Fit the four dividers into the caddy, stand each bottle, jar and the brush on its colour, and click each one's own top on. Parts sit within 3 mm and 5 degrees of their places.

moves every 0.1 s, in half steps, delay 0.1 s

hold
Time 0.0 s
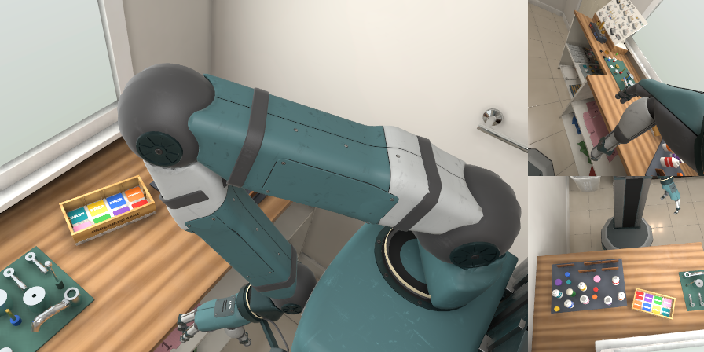C549 R494697320500600500400500510096t515488623i524605624m506606625e481567325

hold
Ri501500500
Ri502500500m501500500
Rm502500500
Rm502500500
hold
Ri501500500
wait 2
B500500497
B500500489
B500500476
B500500464
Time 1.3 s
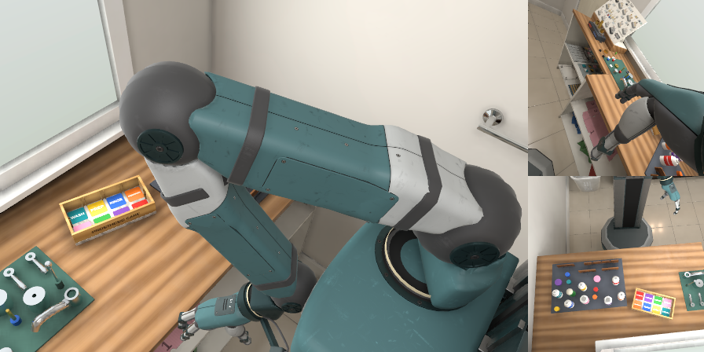C549 R494697321500600500401500512096t515488623i524605624m506606625e481567326

R500500503 B500500453
B500500443
B500500434
B500500428
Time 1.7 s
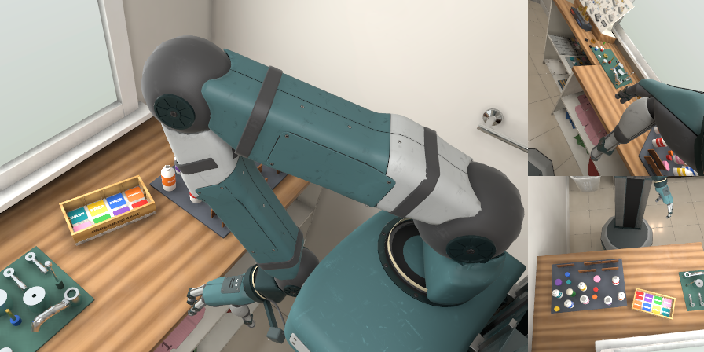C549 R498697335500600500404500528096t515488623i524605624m506606625e486567342

R501500501 B500500423
B500500420
B500500417
B500500417
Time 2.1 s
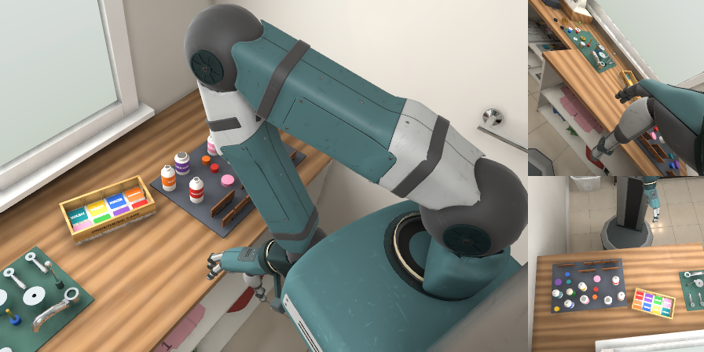C549 R505697349500600500411500546096t515488623i524605624m506606625e493567357

B500500419
B500500423
B500500429
B500500436
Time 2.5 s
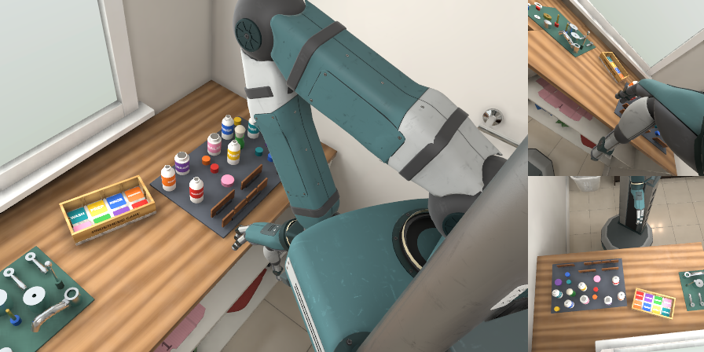C549 R516697364500600500424500565096t515488623i524605624m506606625e506567374

B500500444
B500500454
B500500465
R499500499 B500500478
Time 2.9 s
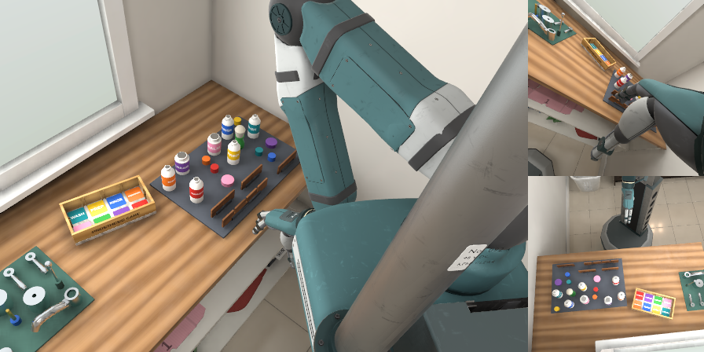C549 R525697372500600500435500576096t515488623i524605624m506606625e518567385

B500500489
B507500493
B520500486
B537499473
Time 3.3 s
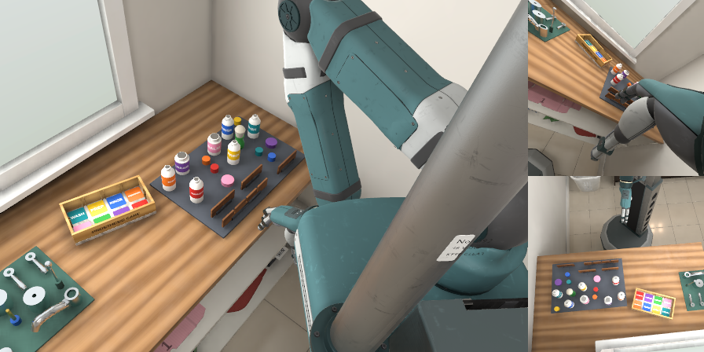C549 R527697375500600500438500578096t515488623i524605624m506606625e521567388

B550498463
B556498459
B555498461
B547499466
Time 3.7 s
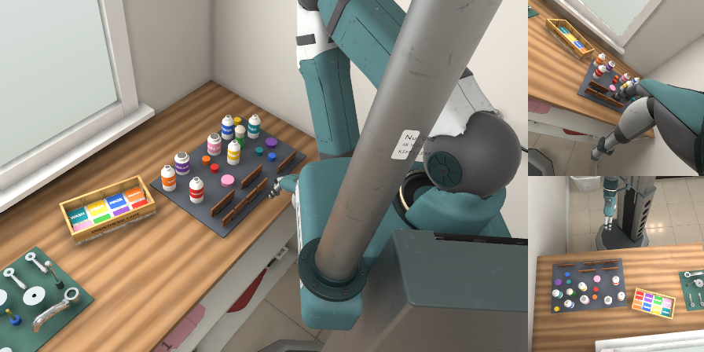C549 R534698401500600500446500584096t515488623i524605624m506606625e528567410

B534499476
B517500488
hold
hold
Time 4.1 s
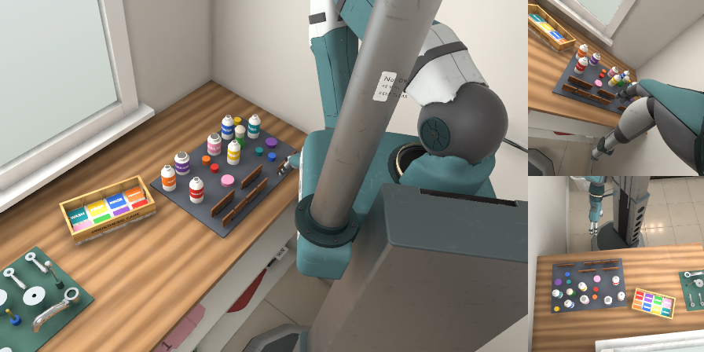C549 R539698415500600499451500587096t515488623i524605624m506606625e536567428

hold
hold
hold
hold
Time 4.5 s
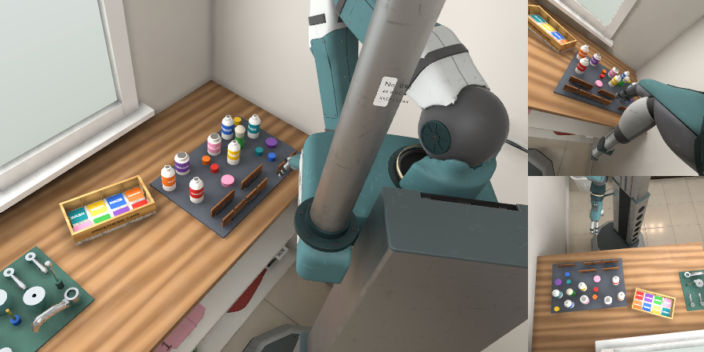C549 R539698414500600500451500587096t515488623i524605624m506606625e535567428

hold
R485498522t500509501i500487501m500491500
R468494548500498500500t500511501i500485501m500488500
R452474566501494499500t500514501i500487500m500488500
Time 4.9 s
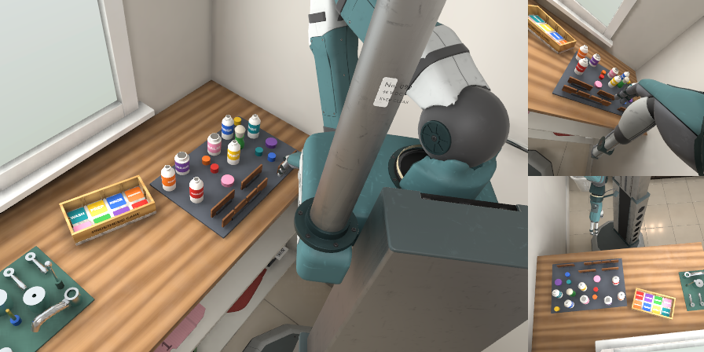C549 R537697417500600500451500587092t515493624i524598626m506602625e536566428

R445450570503490497500t500512500i500489500m500488500
R447418555504486496500t500512500i500488500m500488500
R455396537505482493500t500512500i500488500m500488500
R459384524505482493500t500512500i500488500m500488500
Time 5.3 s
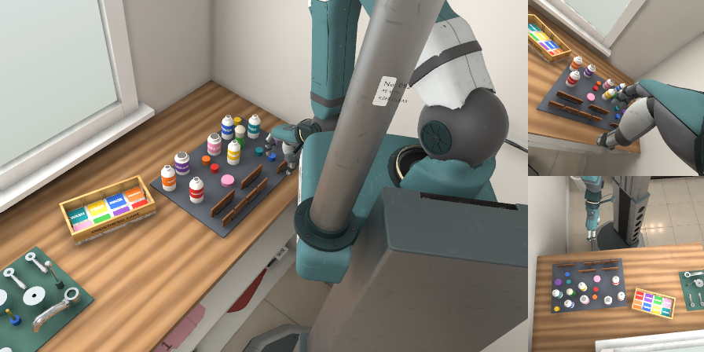C549 R527685430502600502444499583061t515508624i524582626m506586625e537549420

R460384521505482493500t500511500i500488500m500488500
R457384521506482495500t500510500i500488500m500488500
R457386521506482495500t500509500i500494500m500488500
R458388520506482495500t500510500i500495500m500495500
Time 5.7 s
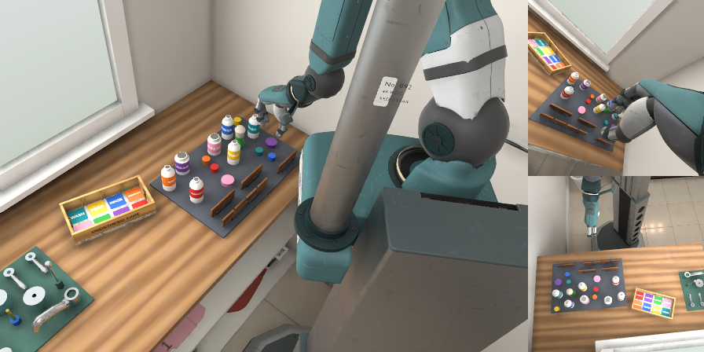C549 R518661435506600506434499575034t515521625i524568626m506571626e545524402

R460394518505482493500t500503500m500495500
R467412514503486494500t500504500
R474436510503490497500t500502499i500498499m500497499
R484464506t500507499i499496499m500496499
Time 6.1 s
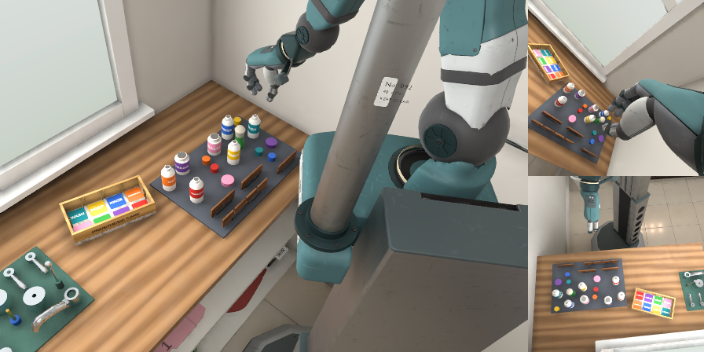C549 R511641438509599510426500567023t515527625i524564626m506565626e555512384

Rt500502500i500501500m500499500
Ri500501500
hold
hold
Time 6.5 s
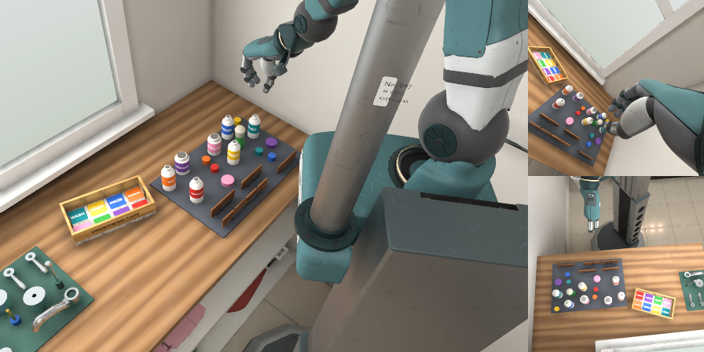C549 R510638439509599511425500566019t515530624i524564625m506564625e557510381

R500504500
R500512500e500512500
R500520500e501522499
R500528500e503530497
R500534500e501536499
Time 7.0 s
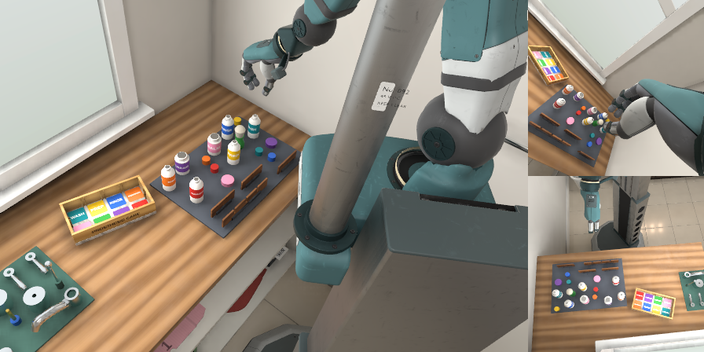C549 R510641439509599511425500566019t515530624i524564625m506564625e557512381

R500544500e500542500
R500550500e497546503
R500556500e494548508
R500552500e495548507
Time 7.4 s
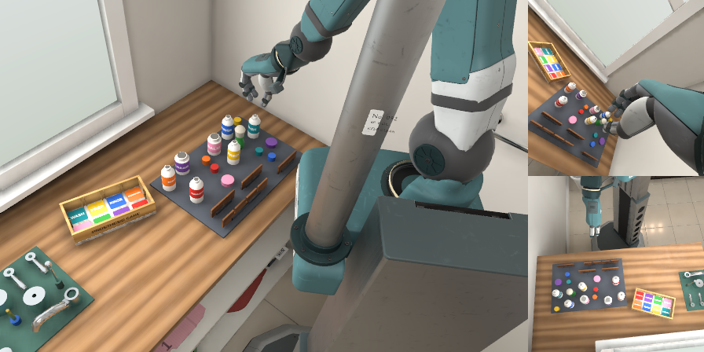C549 R510649439509599511425500566019t515530624i524564625m506564625e556521381

R500546500e499544501
R501542499e501542499
R501542499e501542499
R501544501e500544500
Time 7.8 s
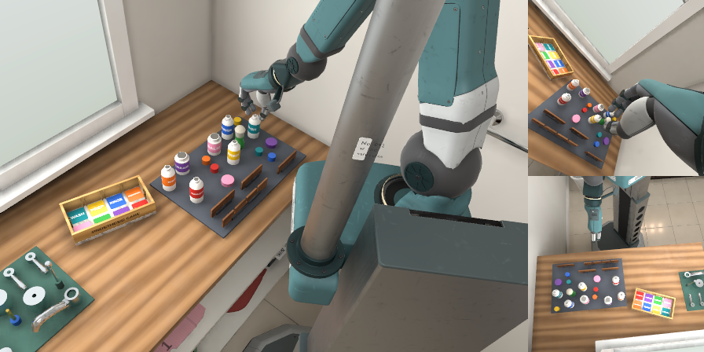C549 R510660439509599511425500566019t515530624i524564625m506564625e556530382

R501546501e499544501
R500542500e500544500
R500540500e501542499
R500540500e503542497
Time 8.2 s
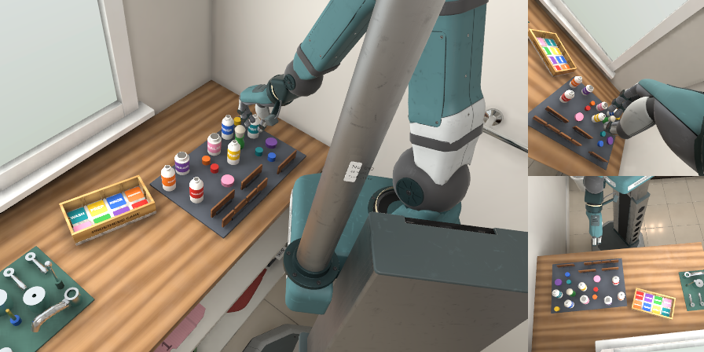C549 R510669439509599511425500566019t515530624i524564625m506564625e556540383

R500544500e500544500
R500544500e501544499
R500544500e500544500
R501542499e500544500
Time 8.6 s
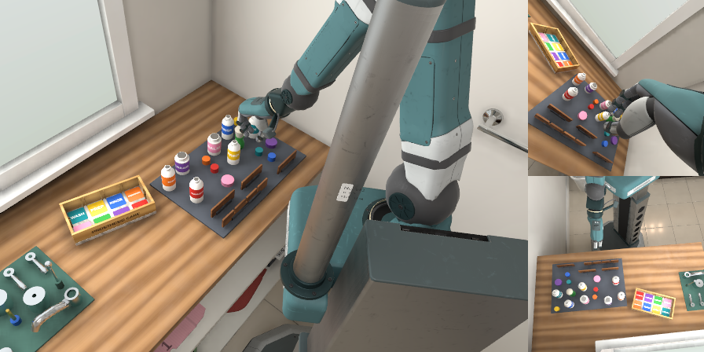C549 R510678439509599511425500566019t515530624i524564625m506564625e556549382

R501542499e500542500
R500544500e499544501
R500542500e500544500
R500544500e500544500
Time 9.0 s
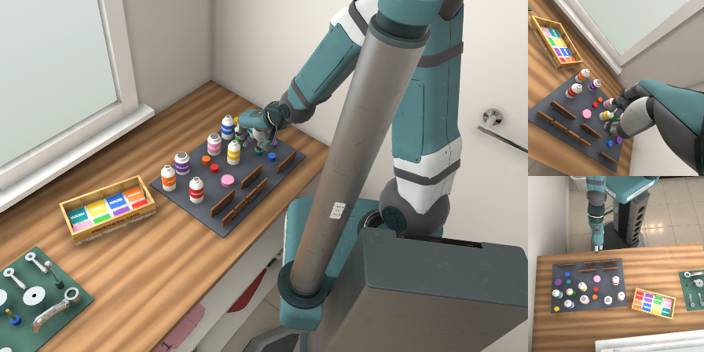C549 R510687439509599511425500566019t515530624i524564625m506564625e556557382

R500544500e500544500
R500544500e500544500
R500542500e501544499
R500542500e501544499
